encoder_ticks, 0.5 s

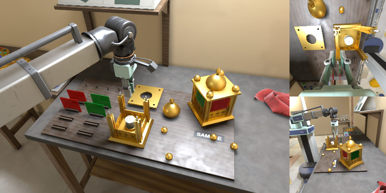R joints -63 94 131 134 0 -94 63, 381 646 177, 0 1 -100, 0 -100 -1, 15. Torso joints 662. Camera 628 131 659, -26 70 -67, 95 30 -6
1333,3119,131,134,2049,981,2761,15,662

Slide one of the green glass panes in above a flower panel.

1243,3111,108,111,2048,989,2851,24,662
